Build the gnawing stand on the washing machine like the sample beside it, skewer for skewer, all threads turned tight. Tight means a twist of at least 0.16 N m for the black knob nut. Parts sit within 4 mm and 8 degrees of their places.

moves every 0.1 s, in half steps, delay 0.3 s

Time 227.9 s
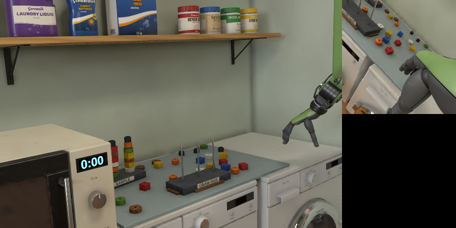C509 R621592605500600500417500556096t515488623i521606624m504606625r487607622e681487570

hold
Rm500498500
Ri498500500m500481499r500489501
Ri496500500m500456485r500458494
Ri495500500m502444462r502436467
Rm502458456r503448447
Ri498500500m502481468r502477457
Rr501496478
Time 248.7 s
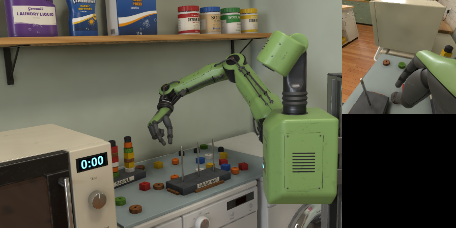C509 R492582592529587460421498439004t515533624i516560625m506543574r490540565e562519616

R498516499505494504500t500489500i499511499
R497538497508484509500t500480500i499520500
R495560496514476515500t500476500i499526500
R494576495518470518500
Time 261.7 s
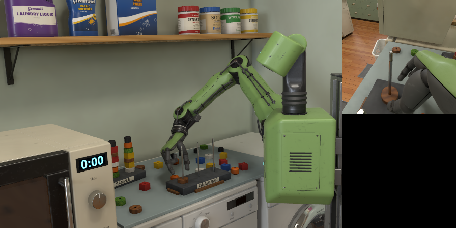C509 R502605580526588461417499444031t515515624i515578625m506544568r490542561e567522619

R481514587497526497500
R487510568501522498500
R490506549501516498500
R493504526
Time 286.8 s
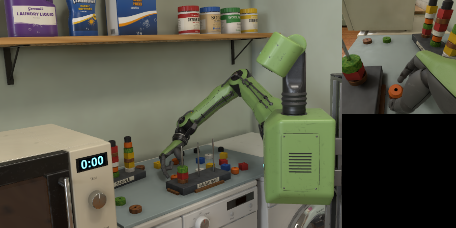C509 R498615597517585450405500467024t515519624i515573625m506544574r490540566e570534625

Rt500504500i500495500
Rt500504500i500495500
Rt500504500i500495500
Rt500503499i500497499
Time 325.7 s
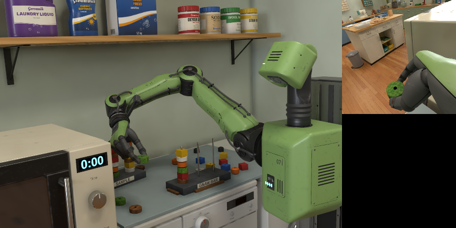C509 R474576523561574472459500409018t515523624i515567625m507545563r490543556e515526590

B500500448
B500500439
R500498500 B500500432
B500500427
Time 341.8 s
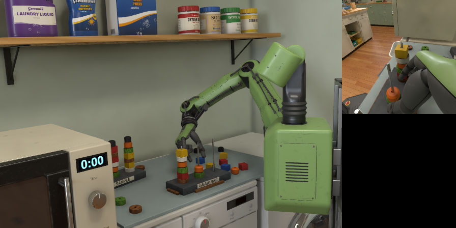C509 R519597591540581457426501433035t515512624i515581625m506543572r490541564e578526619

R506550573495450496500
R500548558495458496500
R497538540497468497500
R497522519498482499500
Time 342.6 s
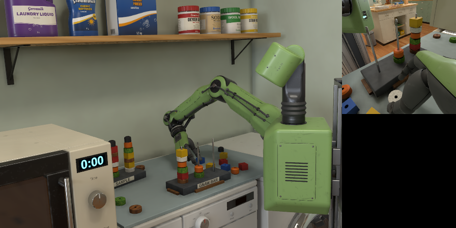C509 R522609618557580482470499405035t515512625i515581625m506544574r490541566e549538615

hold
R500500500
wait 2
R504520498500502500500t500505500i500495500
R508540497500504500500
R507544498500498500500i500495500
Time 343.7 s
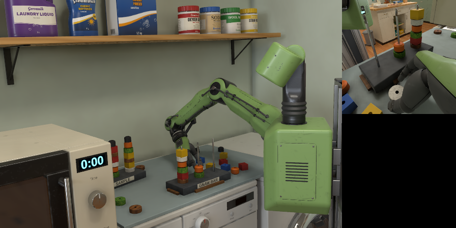C509 R523616618557580482470500405029t515517625i515577625m506544574r490541566e548541616

Rt500505500i500495500
Rt500506500i500494500
Rt500504499i501496499
Rt500509498i501491498m500500498r500500498
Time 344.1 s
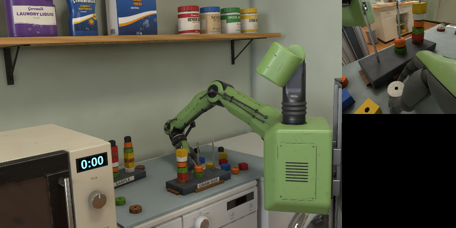C509 R523619618558580483472500404022t515521625i515571626m506544574r490541566e546543616

Rt501515496i502486496m500500497r500500497
Rt501513497i501488497m500500497
Rt501507498i501493498m500500497r500500497
Rm500500497r500500497
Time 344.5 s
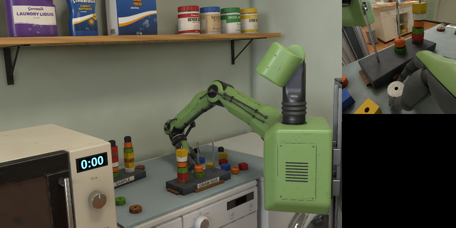C509 R523619618558580483472500404019t515523625i515569626m506544574r490541566e546543616

Rm500500497
R500494500500502500500t501507499m500500497r500500497
R498470499500508500500
R500442494502518501500m500500497r500501497
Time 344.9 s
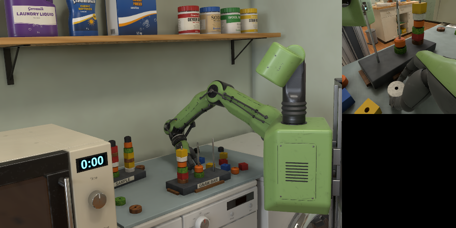C509 R523619618558580483472500404018t515523624i515569625m507544569r490541561e546543616

R498418477504534501500
R495406459504548501500
R490398447503556503500m500501498r500501499
R484398439502560501500t501508499i501492499
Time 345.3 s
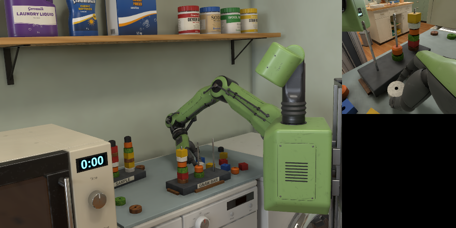C509 R522612617556580480465501406019t515523624i515569625m507544566r490541558e551539616

R480406441497556500500t501510498i501490498r500501499
R480418446494550500500t501512498i501488498
R484440457494538500500t501513497i501487497
R490458468494526500500t502515496i502485496m500500499
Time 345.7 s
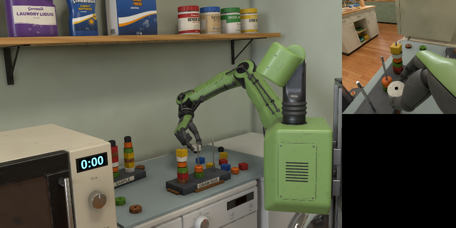C509 R519589604542582460428502430019t515523624i515569625m507545564r490542557e574526618

R494478482496514499500t502513497i502487497
Rt501507499i501492498
Ri501493498
Rm500500501
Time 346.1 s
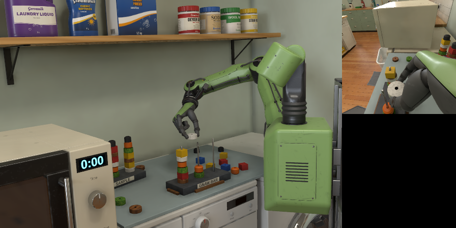C509 R515577595530580448413500450018t515524624i515569625m507545563r490543556e588522617

R503500497500498500500
R510502482500492500500
R519506469500486500500
R520506467500484500500
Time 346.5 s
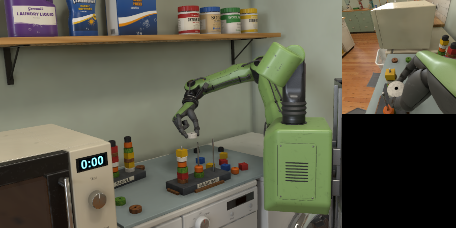C509 R515576595530580448413500451019t515523624i515569625m507545563r490543556e589522617

R519504472500488500500
R510504482500492500500
R502506494
R500508500
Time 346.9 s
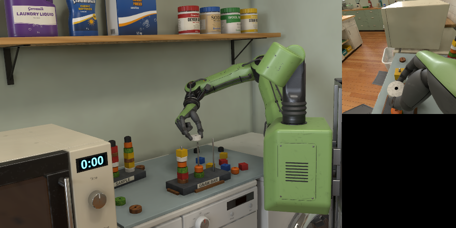C509 R519577589534580451418500443019t515523624i515569625m507545563r490543556e589521617

R500508500500498500500
R500508500
R500508500500498500500
R500506500
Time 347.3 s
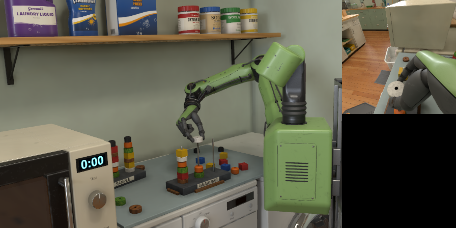C509 R520579588536580452419500441019t515523624i515569625m507545563r490543556e589521616

hold
hold
hold
R500516497500498500500
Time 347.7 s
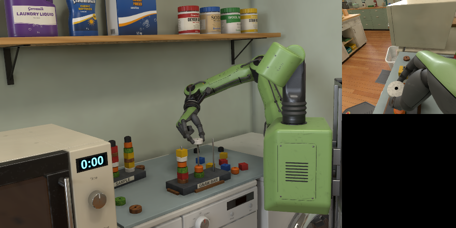C509 R520580588536580452420500440019t515523624i515569625m507545563r490543556e588521617

R500532497500494500500
R498540499500492500500
R498540499500494500500
R498540499500496500500
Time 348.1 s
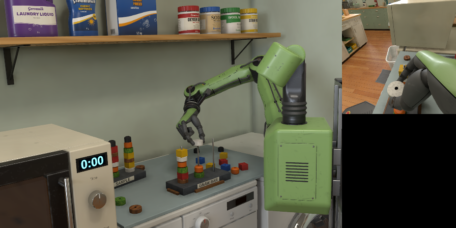C509 R520583587537580452421500439019t515523624i515569625m507545563r490543556e587521617

R500540500500496500500
R500540500
R498538499500498500500
R498536499
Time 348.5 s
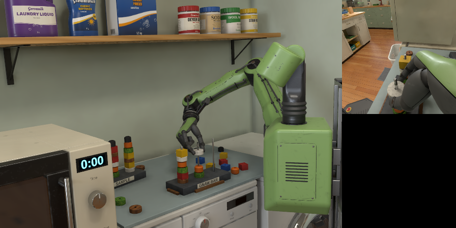C509 R520590587539580454423500436019t515523624i515569625m507545563r490543556e583524618

R500530500
R500518500
hold
hold
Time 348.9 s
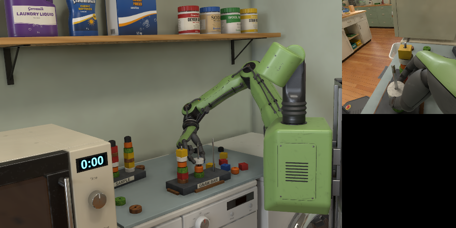C509 R520600587540580454424500435019t515523624i515569625m507545563r490543556e580527620

hold
Rt500504499i500496499
R500500500t499500500i500499500
Rt500498500i500501500
R500498500t500497500i500503500
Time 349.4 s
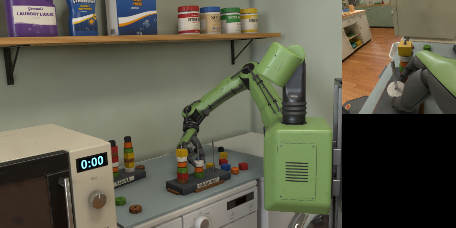C509 R520601587540580454424500435019t515523624i515569625m507545563r490543556e579528620

R500482500t500496500i500504500
R499464502t500492500i500508500m500499503r500499502
R499464507500502500500t500492500i500508500m500499506r500499505
R497474516497506500500i500507500m500499507r500497506
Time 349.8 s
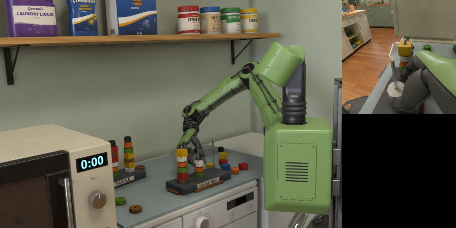C509 R520601588540580454424500435022t515521624i515571625m507545563r490543556e579527620

R491488532497510500500m500500506r500498506
R487500546497514500500m500500505r500499505
R480512557497518500500
R479518561499522502500
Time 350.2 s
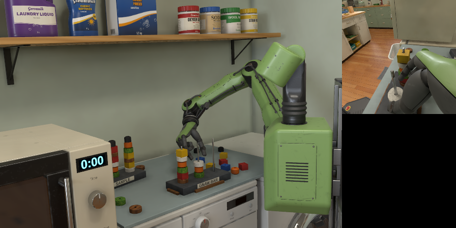C509 R520594589538580453423499436034t515513624i515580625m507544569r490541560e582526619

R481518552499520502500r500500501
R485514539502516501500
R490506521502508501500
hold
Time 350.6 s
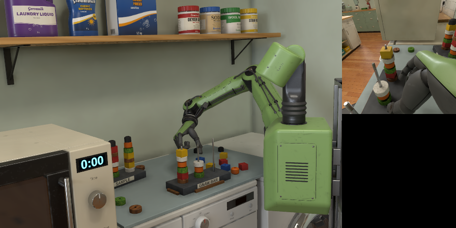C509 R515596601531579447415498447035t515512624i515581625m507544574r490540565e582531623

R498500499500500500500
hold
hold
B500500507
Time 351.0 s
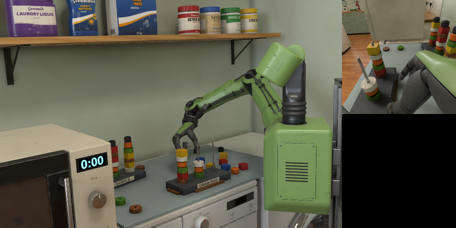C509 R513598606527579445412497453036t515512624i515581625m507544574r490540566e583534624

B500500519
B500500533
B500500545
R500500497 B500500555
R500500497 B500500564
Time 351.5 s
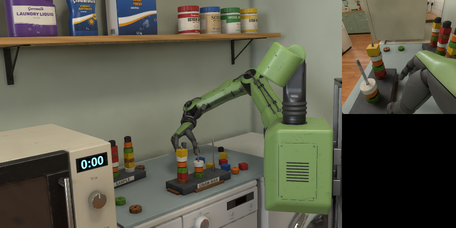C509 R511598604528579445413497451036t515512624i515581625m507544574r490540566e580534624

B500500570
B500500574
B500500575
B500500574
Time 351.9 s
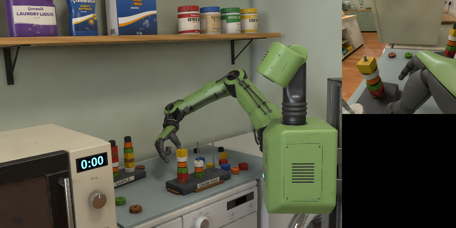C509 R498598592535579450420497440036t515512624i515581625m507544574r490540566e561534620

B500500570
B500500564
B500500555
B500500545
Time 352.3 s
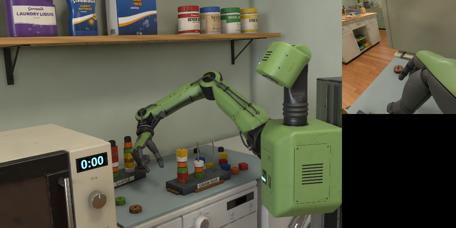C509 R479598565547579460438497422036t515512624i515581625m507544574r490540566e535534609

B500500533
B500500520
B500500508
R500500503
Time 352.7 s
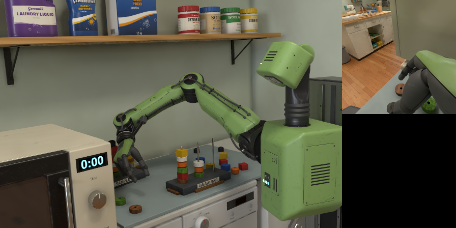C509 R470598544553579469452497412036t515512624i515581625m507544574r490540566e518534597

hold
hold
hold
R484486518500504500500
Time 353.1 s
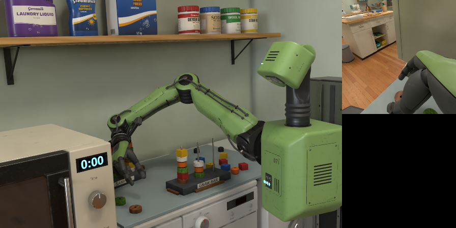C509 R468598540554579471455497411036t515512624i515581625m507544574r490540566e514534595

R469470542500508500500
R457456563499514502500
R450448576500518503500
R448442585502522504500
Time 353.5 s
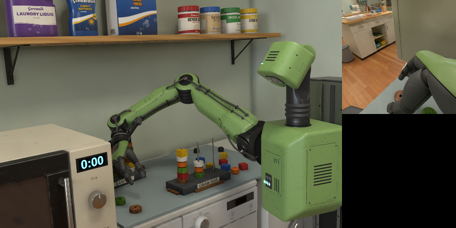C509 R467597541553579470454497411036t515512624i515581625m507544574r490540566e514534595

R449440590503524505500
R452442596505528507500
R454448600508530507500
R455454604509534508500
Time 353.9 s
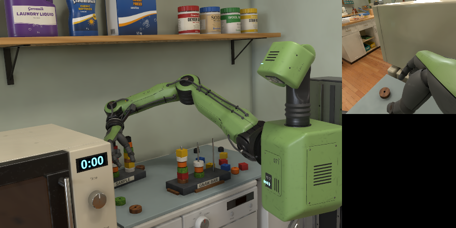C509 R456586557547580463443496418036t515512624i515581625m507544574r490540566e515535596

R457460605512538510500
R460474605515540510500
R462490599516540509500
R464512591515538507500
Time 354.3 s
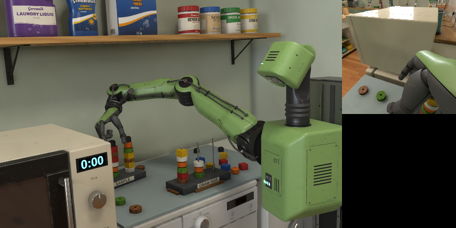C509 R446575579534584458426496433036t515512624i515581625m507544574r490540566e514536596

R467532582513538506500
R472556579510536503500
R477576575509534502500
R487592570506530500500
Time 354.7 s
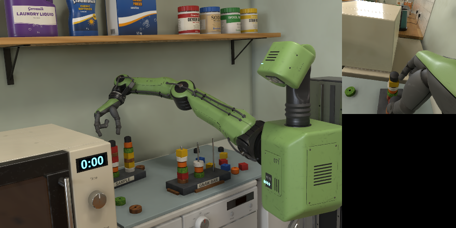C509 R437573600516590459410496457036t515512624i515581625m507544574r490540566e511541596

R498598564503528497500
R504594556503526497500
R508584546503522497500
R508566536503516497500
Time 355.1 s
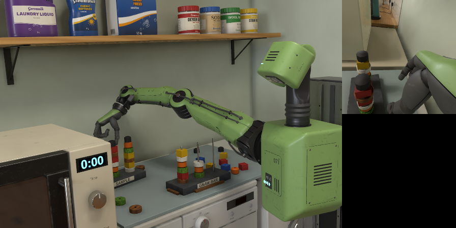C509 R432588617505592462402497481036t515512624i515581625m507544574r490540566e511549599

R508546525501512498500
R502522513
R500506503
R500500500501500498500
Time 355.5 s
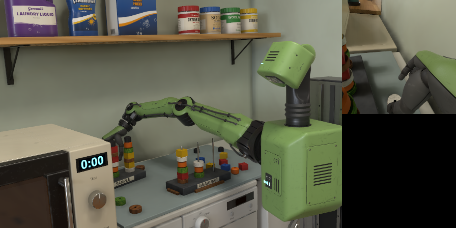C509 R434606627501593462400500497036t515512624i515581625m507544574r490540566e513557603

hold
hold
hold
hold
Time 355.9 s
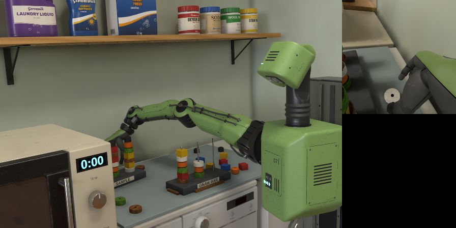C509 R434610629500593462400500500036t515512624i515581625m507544574r490540566e514558604

R500498497
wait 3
R500520494t500505500i500495500
R499538492
R500542494t500505500i500495500
R501536498500504500500t500504500i500495500
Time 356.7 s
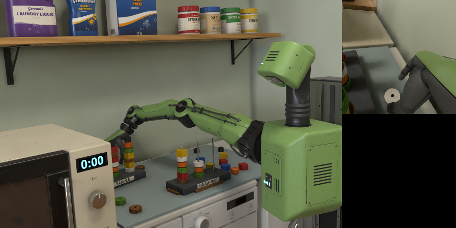C509 R434610628500593463400500500036t515512624i515581625m507544574r490540566e514558604

R501522498t500504500i500495500
Rt500504500i500496500
Rt500504500i500496500
Rt500504500i500496500
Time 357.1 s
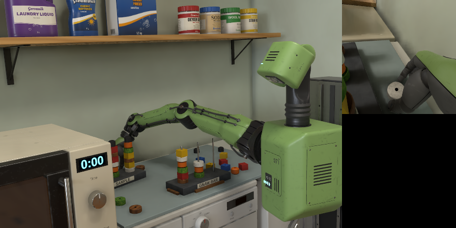C509 R434618627500593462400501501026t515518624i515574625m507544574r490540566e515560605

Rt500504500i500496500
Rt500503499
Rt500509498i501491498m500500498r500501498
Rt501516496i502485496m500500497r500500497
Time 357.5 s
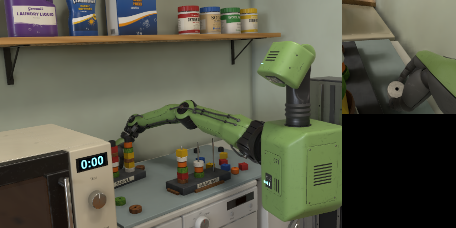C509 R434619627500593462400500502021t515521625i515571625m507544574r490540566e515560605

Rt501517496i502484495m500500497
Rt501517496i502483496m500500497r500500497
Rm500500497r500500497
R500494500t501517496m500500497
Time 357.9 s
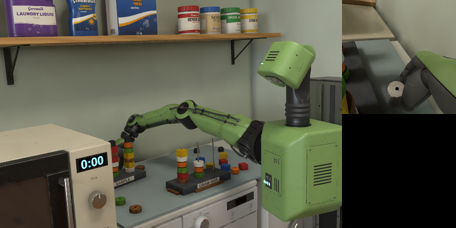C509 R434618627500593462400500502018t515523624i515569625m507544572r490540564e515560605

R498472499500496500500m500500497r500500497
R495446493500492503500
R487422475502486504500m500500497r500501497
R480408459502482504500
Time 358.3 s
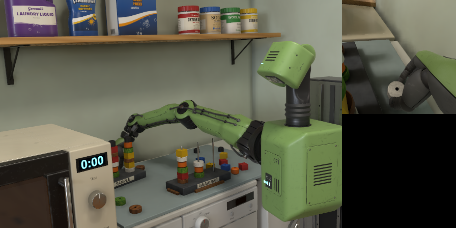C509 R434617627500593462400501501018t515523624i515569625m507544568r490540561e515560605

R472402444502480507500
R471402436503480508500m500501498r500501499
R473404430503478508500
R480410425503476508500
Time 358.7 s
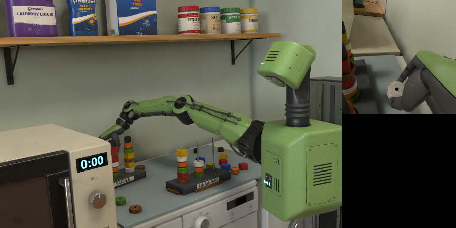C509 R431600621501593463401497490018t515523624i515569625m507544565r490541557e512555602

R490422420502474507500r500501499
R499434418500474506500
R509450416499472502500
R519468413496470499500
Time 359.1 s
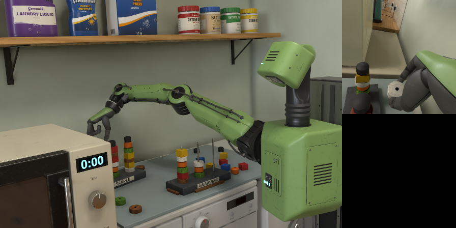C509 R425580606501594467404492473019t515523624i515569625m507545563r490542557e509544596

R531486405494466495500
R543498397494460492500
R550506393494460492500
R556508392495462493500
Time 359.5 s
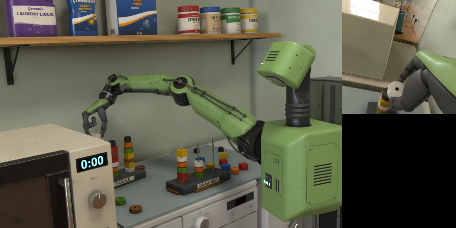C509 R428571587508594466412491453019t515523624i515569625m507545563r490543556e510535592

R560510393498462493500
R563510396500464494500
R567510397501466496500
R569512401504468498500
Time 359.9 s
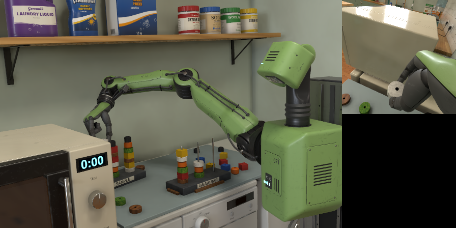C509 R439572564524592468430494429019t515523624i515569625m507545563r490543556e514529590

R567512413506474500500
R563510427504478501500
R553508445504484501500
R538508462503488500500
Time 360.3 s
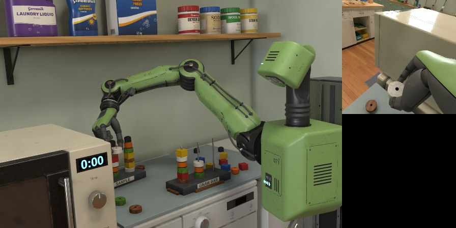C509 R454574543533592478449497414019t515523624i515569625m507545563r490543556e517521587

R521504481e507494495
Rt500517496
R502502501500500500500
hold
